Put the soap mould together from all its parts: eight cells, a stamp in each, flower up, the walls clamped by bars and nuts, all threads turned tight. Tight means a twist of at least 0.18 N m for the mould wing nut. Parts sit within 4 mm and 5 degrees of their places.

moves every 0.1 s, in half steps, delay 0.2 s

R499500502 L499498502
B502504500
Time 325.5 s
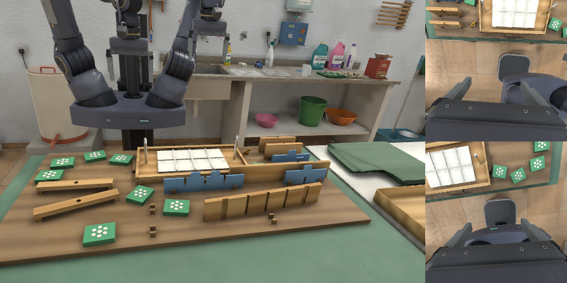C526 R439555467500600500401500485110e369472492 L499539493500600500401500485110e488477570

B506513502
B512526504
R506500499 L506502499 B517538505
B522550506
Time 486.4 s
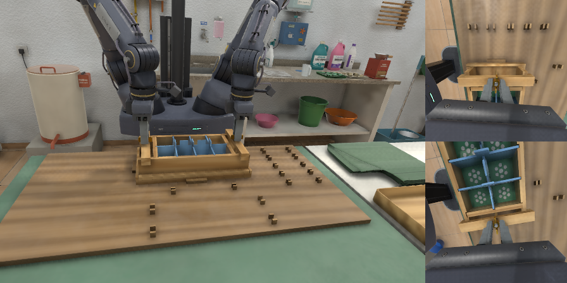C526 R458588424500600500512500401015e411479461 L526588438500600499511499401015e550478492

R499500502500524500500 L502500501500524500500
R499500502500566500500 L502500501501566498500
R500500500500600500500 L502500501501598498500
R500500500500612500500 L502500501500610500500
R500500500498614499500 L502500501500616500500
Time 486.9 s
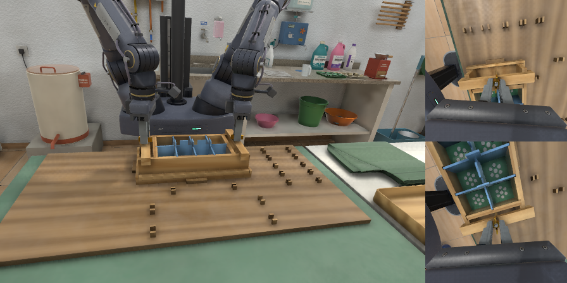C526 R458588424500600500492500400015e412479462 L526588438500600500491500400015e551478492

R500500500498614499500 L500500500500616500500
R500500500500614500500 L500500500498614499500
R500500500500616500500 L500500500498616499500e527516497
R498500499500614500500 L500500500500614500500
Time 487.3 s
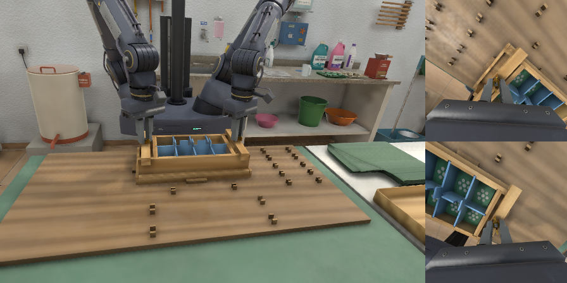C526 R458588424500600500424500435015e416477464 L526588438500600500424500435015e555480492

R498500499500612500500 L500500500500612500500
R498500499500612500500 L500500500500612500500
R498500499497614500500 L499500502498614499500
R497500500499614502500 L500500503498614499500
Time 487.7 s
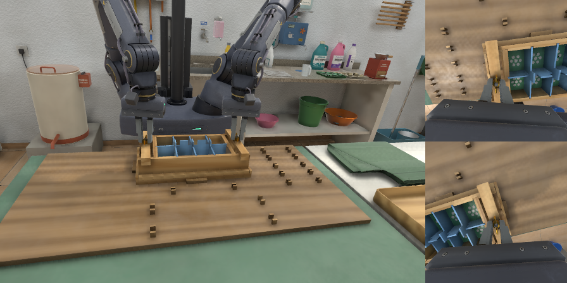C526 R458589424500600501401500510015e421476467 L527589438500600500401500510015e560483491

R498500503500612500500 L500500503500612500500e528520493
R500500503500606500500 L500500503501606498500
R500500503500592500500 L502500501501592498500
R500500503500572500500 L500500500498574499500
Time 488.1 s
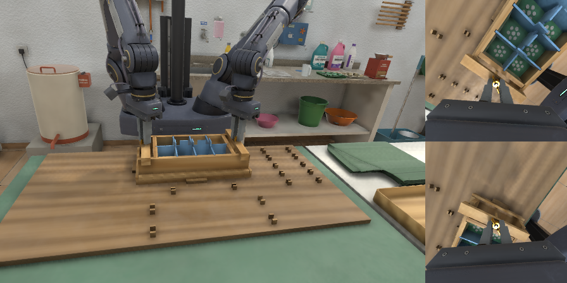C526 R458589423500600500438500578014e427474469 L526589438499600500437500578014e565486491

R499500502498556499500 L500500500500558500500
R499500502498536499500 L500500500500538500500
R499500502500518500500
hold
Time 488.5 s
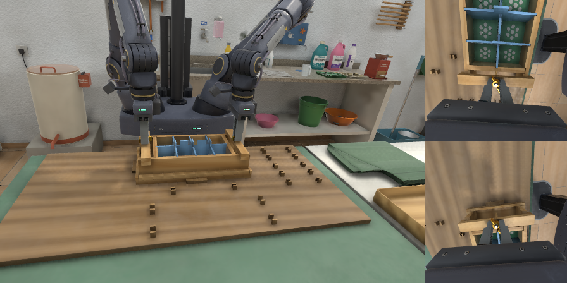C526 R458589424500600500486500599015e432474472 L526589438500600500486500599015e568488490

hold
R499500502500512500500
R499500502500524500500
R499500502500532500500
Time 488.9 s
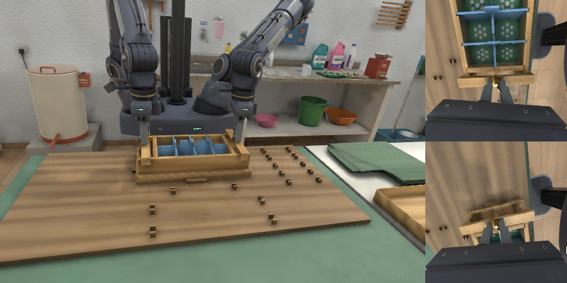C526 R458589424500600500493500600015e432474472 L526589438500600500493500600015e568489490

R499500502500530500500
R499500502498520499500
R499500502498510499500
hold
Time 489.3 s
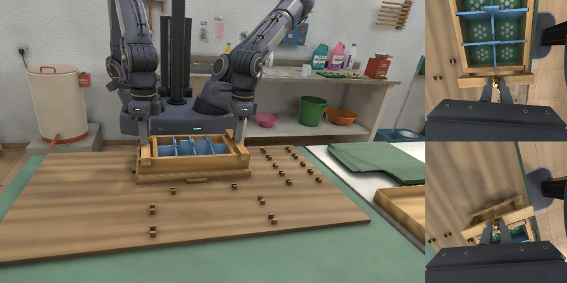C526 R458589424500600500512500599015e434473473 L526589438500600500493500600015e568489490

hold
R499500502500502500515 L499500502498502499515
hold
hold
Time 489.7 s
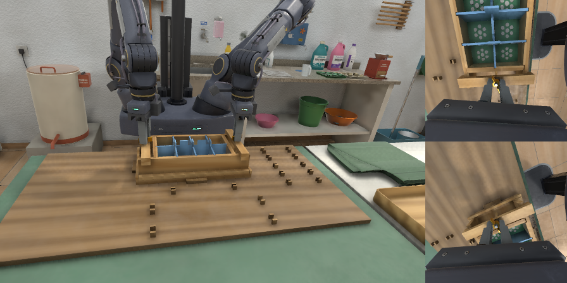C526 R458589424500600500514500599015e434473473 L526589438500600500493500600015e568489490

hold
R499498502500502500500 L499498502
hold
R499486502500498500500 L499488502
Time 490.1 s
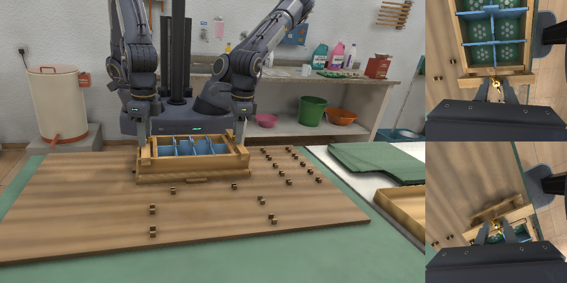C526 R458589424500600500514500599030e434473473 L527589438500600500494500600030e568489490

R499464502500496500500 L499468502500498500500
R492444504500478500500 L505450506500484500500
R481436506498450499500 L513438512500458500500
R472442507500428500540 L520440517500438500540
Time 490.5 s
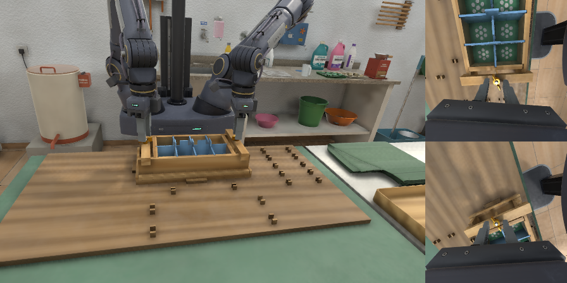C526 R458584424500600500512500599030e433473474 L527585438500600500493500600030e568488492

R468452506500418500540 L524446518500426500540
R469462505500418500540 L526460519500424500540e485480546
R468468506500416500540 L526466519500424500540
R470474507499416502540 L525472521500424500540
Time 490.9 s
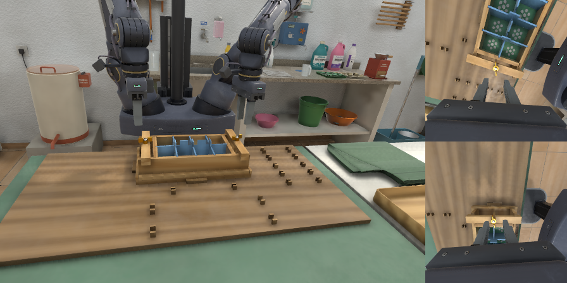C526 R452573425500600500463500593030e421470480 L531573441500600500450500587041e564481503

R470478507499416502540 L526476519500422500537
R470480507500416500540 L526480519500424500500
R468482506502416501530 L526482519500424500500
R468488506500414500500 L525486521500422500500
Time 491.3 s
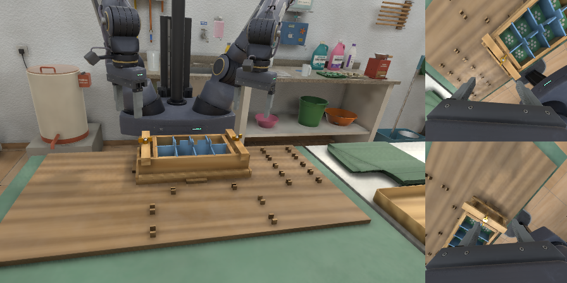C526 R446568426500600499417501556077e412470484 L536568445500600500412500548098e561477511

R470492507500416500500 L524492518500424500500
R472502507499428502500 L521502515500436500500
R481510506499444502500 L516512512500454500500
R489514504500466500500 L508514509500472500500
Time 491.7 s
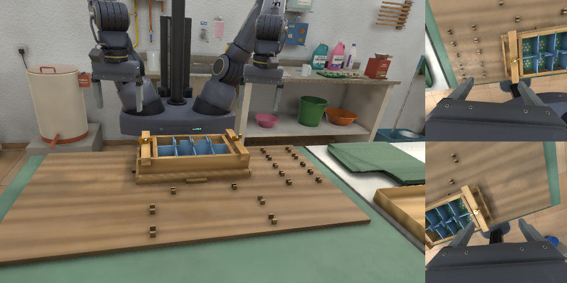C526 R440566427501600500400501500100e406471487 L542566448500600500400500497100e557475518

hold
hold
hold
hold
